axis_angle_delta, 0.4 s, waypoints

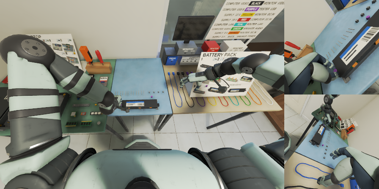R 445 -270 163, -1 0 -100, 35 94 0, 67, tips 12 0 104, 20 79 105, 5 79 105, -8 34 55. L 401 143 32, 1 -4 -100, -100 -3 0, 2, tips 13 -28 104, 13 -49 106, 5 -36 58, -8 -35 51. Base. Head 0 58. Camera 122 -1 608, 53 0 -85, 0 -100 0

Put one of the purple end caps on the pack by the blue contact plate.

right position: 0.0 0.0 0.0; gripper: 6.7; thumb: 0.0 -0.1 0.0; index: 0.0 0.1 0.0; middle: 0.0 0.0 0.0; ring: 0.0 0.0 -0.1
left position: 0.0 0.0 0.0; gripper: 0.3; thumb: 0.0 0.1 0.0; index: 0.0 -0.1 0.0; middle: 0.0 0.0 0.1; ring: 0.0 0.0 0.0
base: 0.0 0.0 0.0
